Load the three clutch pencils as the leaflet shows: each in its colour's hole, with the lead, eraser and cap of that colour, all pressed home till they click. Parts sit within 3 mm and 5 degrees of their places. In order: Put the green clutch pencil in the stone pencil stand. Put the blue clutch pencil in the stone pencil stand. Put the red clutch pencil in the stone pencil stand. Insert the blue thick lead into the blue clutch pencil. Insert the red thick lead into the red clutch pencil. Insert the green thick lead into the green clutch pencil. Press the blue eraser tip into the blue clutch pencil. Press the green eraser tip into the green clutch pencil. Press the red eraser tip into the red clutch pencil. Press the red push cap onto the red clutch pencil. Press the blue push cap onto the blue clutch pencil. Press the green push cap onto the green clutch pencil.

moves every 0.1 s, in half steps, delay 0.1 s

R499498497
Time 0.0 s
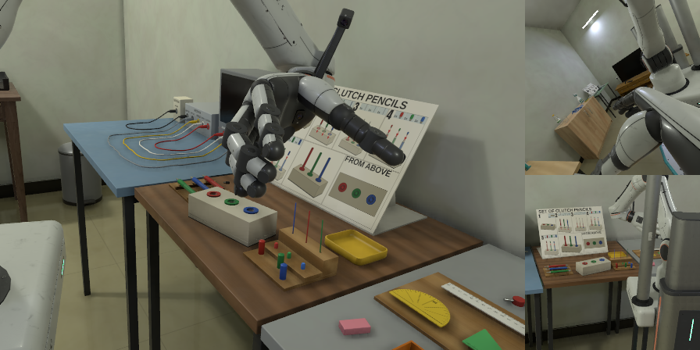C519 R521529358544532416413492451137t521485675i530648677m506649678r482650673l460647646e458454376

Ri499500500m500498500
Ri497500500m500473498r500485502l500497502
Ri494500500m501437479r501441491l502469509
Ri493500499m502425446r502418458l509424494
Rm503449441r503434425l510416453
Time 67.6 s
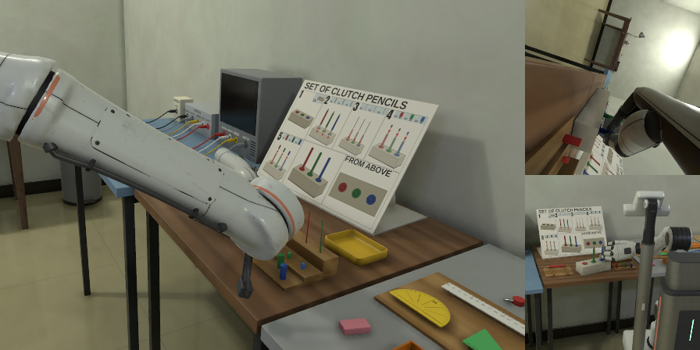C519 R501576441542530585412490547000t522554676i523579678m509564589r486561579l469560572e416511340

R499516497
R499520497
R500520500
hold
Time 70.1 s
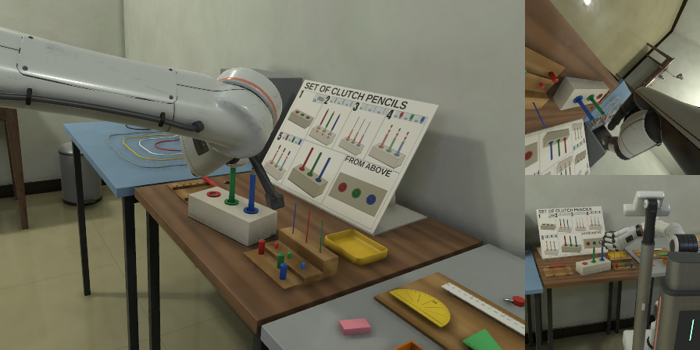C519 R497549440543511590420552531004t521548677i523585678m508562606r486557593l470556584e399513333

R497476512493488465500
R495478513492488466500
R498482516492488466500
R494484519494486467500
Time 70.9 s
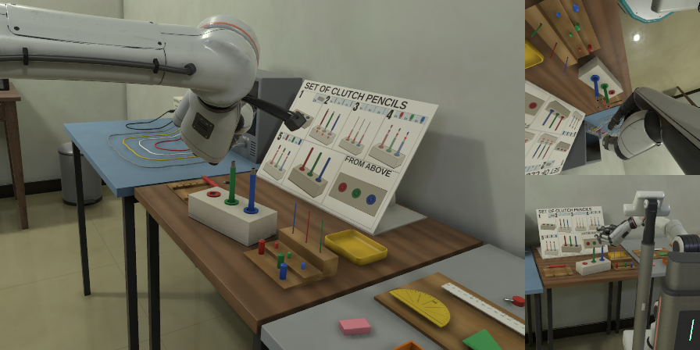C519 R494541448528503596451586512004t521548677i523585678m508562606r486557594l470556584e401513331

R492496529493482469500
R491496531493482469500
R492498534493482469500
R492498534493482469500
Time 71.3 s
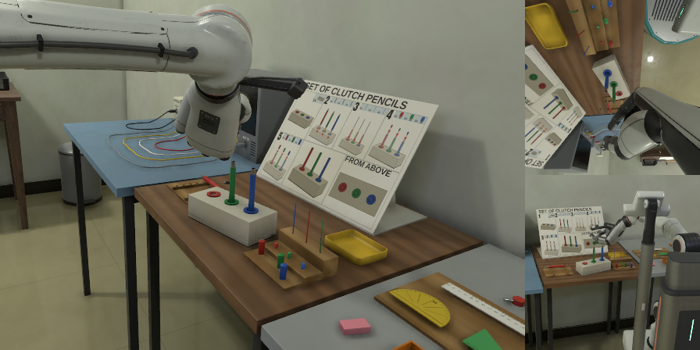C519 R492540455515503599473596501004t521548677i523585678m508562606r486557594l470556584e404512331

R492498536492480468500
R490496535493480469500
R491498533493482469500
R492498534496482468500
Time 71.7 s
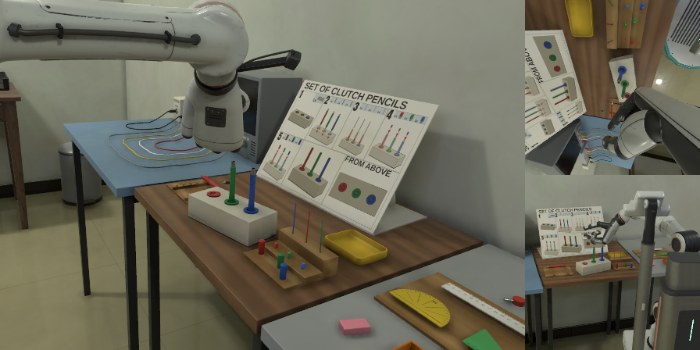C519 R489540464501507600497600493004t521548677i523585678m508562606r486557594l470556584e408512333

R492496536496480468500
R490498535493480469500
R491498533494482467500
R492500534496482468500
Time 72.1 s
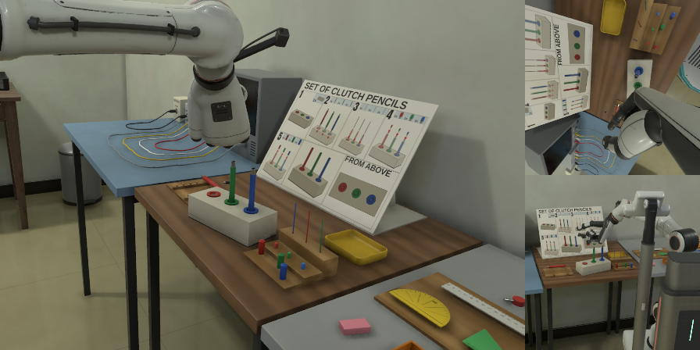C519 R487540472488513599523597490004t521548677i523585678m508562606r486557594l470556584e412511335

R493500532496480468500
R492502529495482470500
R492504529493482469500
R491506527493482469500
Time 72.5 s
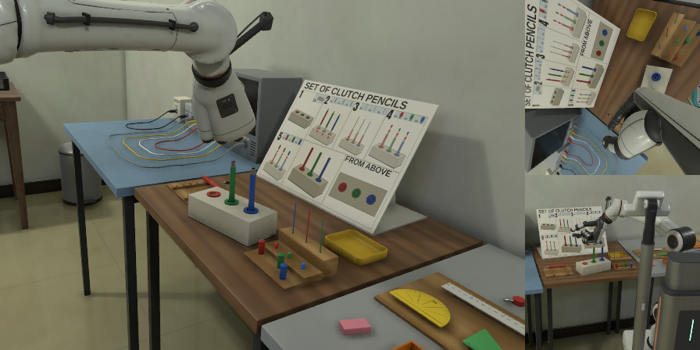C519 R485541479478521595547588491004t521548677i523585678m508562606r486557594l470556584e415511338

R494510526493482469500
R493510523495482470500
R493514521493480469500
R494518519492480468500
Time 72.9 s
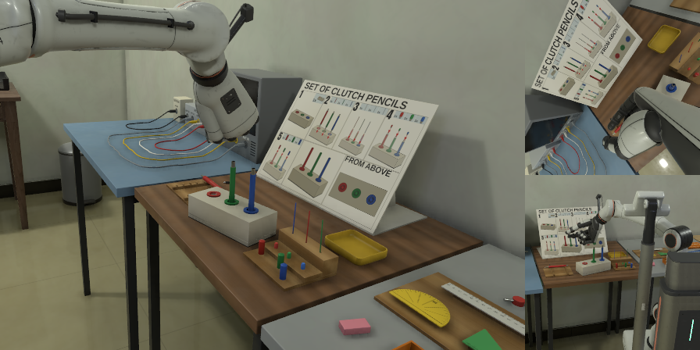C519 R483544485471532590567574495004t521548677i523585678m508562606r486557594l470556584e417511341

R494520519492482468500
R495522517493482469500
R496526516491480470500
R497526512491482470500
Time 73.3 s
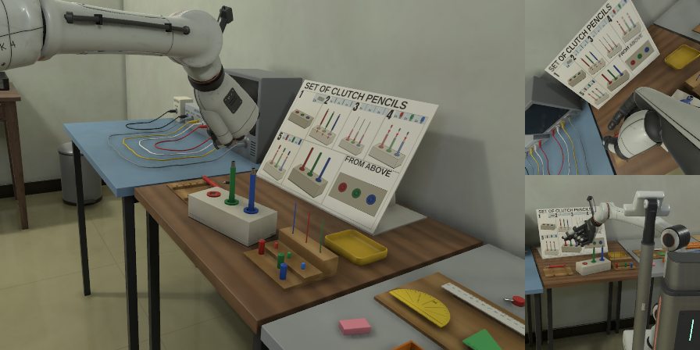C519 R481550490467548581585553504004t521548677i523585678m508562606r486557594l470556584e419511345

R495528511491482470500
R496532509488480471500
R496536509488480471500
R497534507490480472500
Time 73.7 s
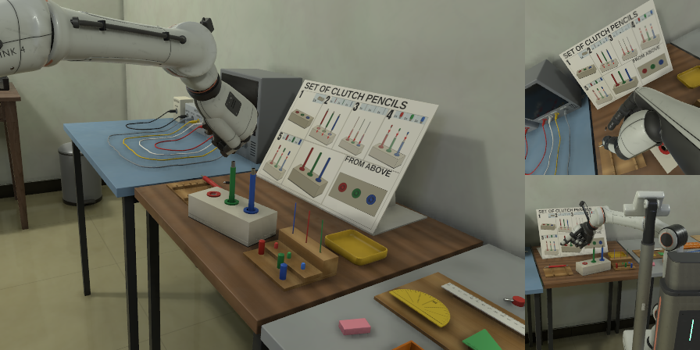C519 R480557492467560573593536512004t521548677i523585678m508562606r486557594l470556584e420511347

R495534507488480471500
R497534507488480471500
R497536507488480471500
R495534507489480474500
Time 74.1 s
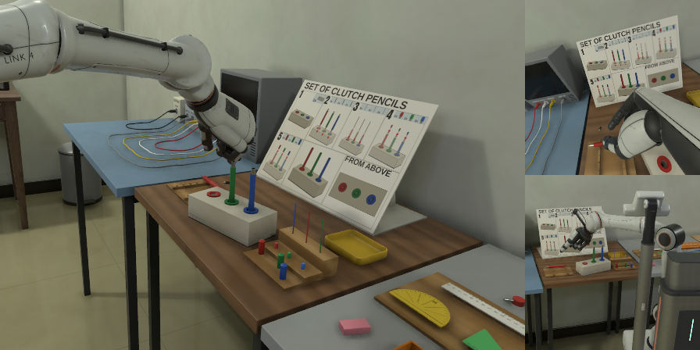C519 R480565493471573561596517524004t521548677i523585678m508562606r486557594l470556584e421511349

R497520503494488484500
hold
hold
hold
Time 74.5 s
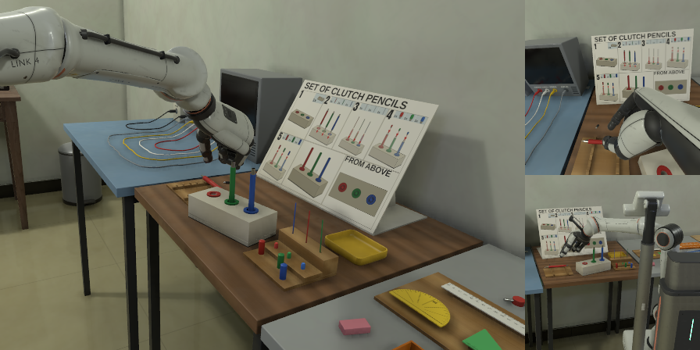C519 R480571494475580555594507533004t521548677i523585678m508562606r486557594l470556584e422512351

hold
R499508502497492492500
R497520503494486484500
R497526503495490487500
R497522501
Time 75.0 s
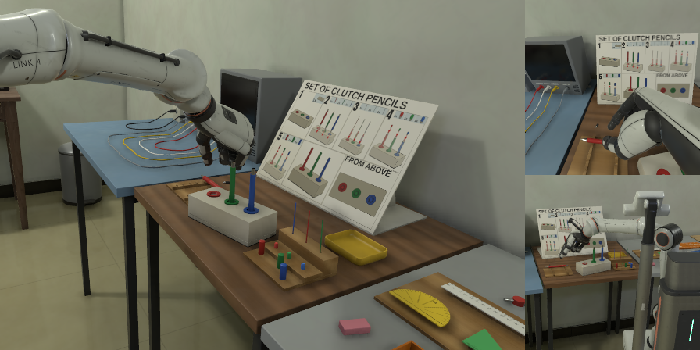C519 R479574495478583550592501538004t521548677i523585678m508562606r486557594l470556584e422512352

R498520499
R499518497500500500500
R501510498
hold
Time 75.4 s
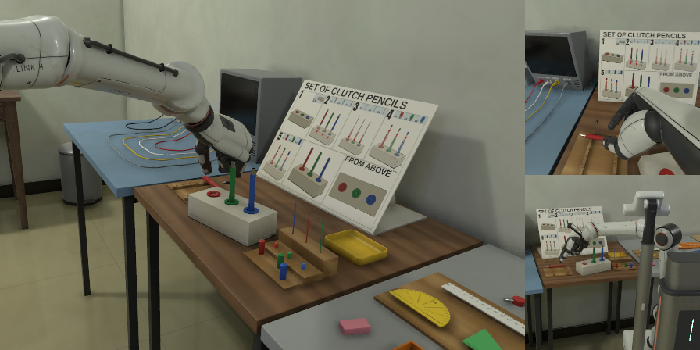C519 R479579495479584550592500539004t521548677i523585678m508562606r486557594l470556584e422512353

hold
hold
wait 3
R495516517
R491534533
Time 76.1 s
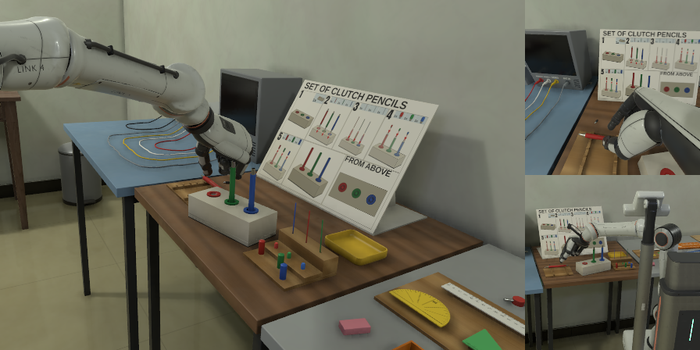C519 R479579495479584550592500539004t521548677i523585678m508562606r486557594l470556584e422512353

R489542530
R494532515
R496524505503500499500
R500516500
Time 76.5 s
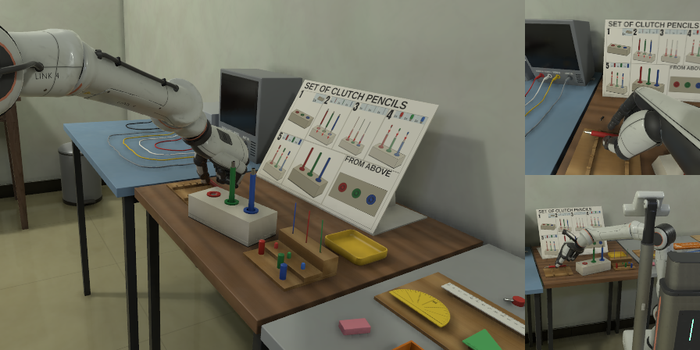C519 R477587501478584550592500539004t521548677i523585678m508562606r486557594l470556584e424513358

R501508498
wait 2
Rt500499500
R499496497
hold
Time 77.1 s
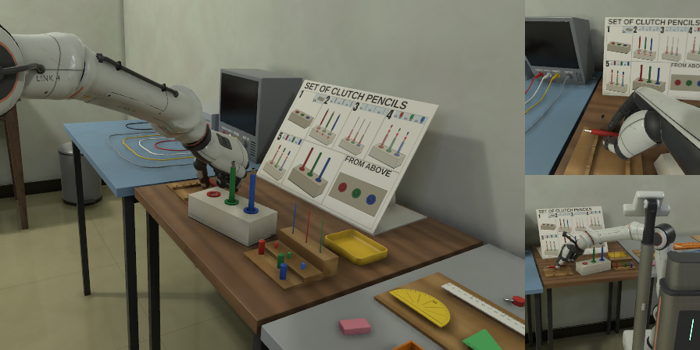C519 R478589501479584550592500539004t521548677i523585678m508562606r486557594l470556584e424513359

hold
R500498500
hold
hold
R499500497
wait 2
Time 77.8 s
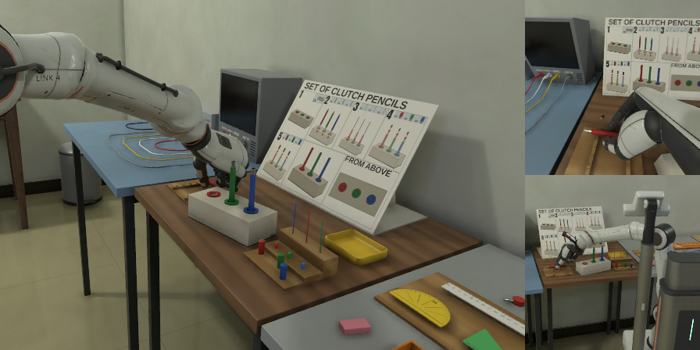C519 R477589501479584550592500539005t521547677i523585678m508562606r486557594l470556584e424513359

hold
Rt500506500i500494500
hold
Rt500506500i500493500
Rt500502499i500497499
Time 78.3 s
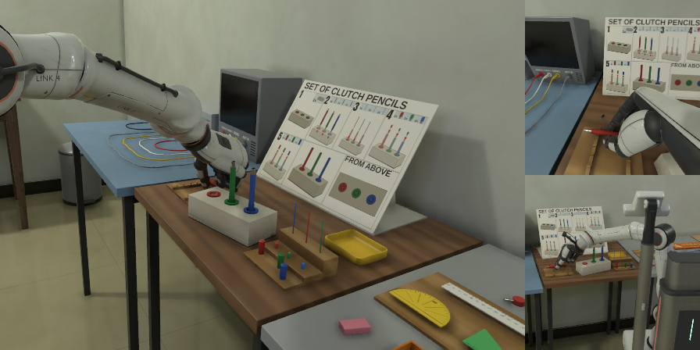C519 R477589501479584550592500539000t521551677i522581679m508562606r486557594l470556584e424513359

R501500498t501513495i502486495m500500498r500500498l500500498
Rt503525491i505476490m501499495r500500496l501500496
Rt503525491i505476490r500500496
Rt501517495i502484494m500500495r500500496l501501496
